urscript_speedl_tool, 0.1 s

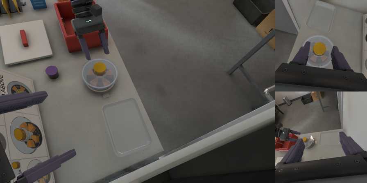R -90 304 81, 65 55 52, 53 17 -83, 94. L -57 534 411, 33 72 -61, -88 0 -48, 58. Camera 1497, 14 88 45, 99 -16 0

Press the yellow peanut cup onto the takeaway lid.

speedl(in_tool([0.000, 0.000, 0.000, 0.00, 0.00, 0.00]), a=5) # right
rq_move(0) # right
speedl(in_tool([0.011, 0.007, -0.170, 0.00, 0.00, 0.00]), a=5) # left
rq_move(1) # left
